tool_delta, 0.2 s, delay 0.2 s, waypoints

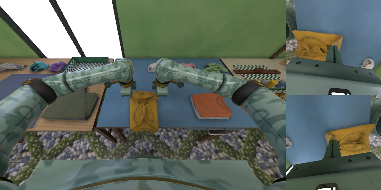R 90 451 330, 0 99 15, 0 15 -99, 2. L -79 450 331, 0 99 17, 0 -17 99, 3. Base. Head 0 54. Camera 1369, 0 81 58, 100 0 0

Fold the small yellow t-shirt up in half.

R500500500499500500502 L500501501502500500502 B430496499
